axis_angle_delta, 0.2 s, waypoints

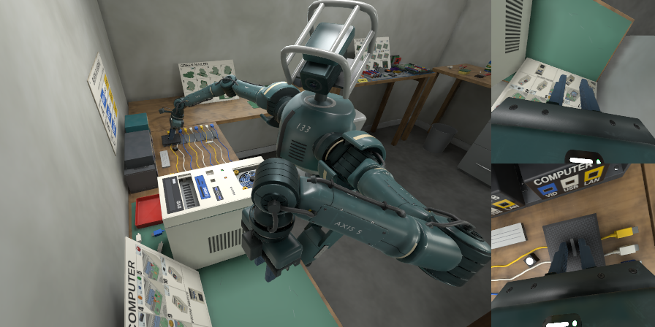R 478 -667 34, 40 -2 -91, -4 -100 0, 22. L 400 390 326, 0 0 -100, -14 99 0, 27. Base. Camera 534 601 759, -30 -74 -60, -93 37 2

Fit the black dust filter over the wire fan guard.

right position: -0.1 0.0 -0.1; rotation: 0.03 0.04 -1.00 0.5; gripper: 0.0
left position: 0.0 0.0 0.0
base: 0.0 0.0 0.0
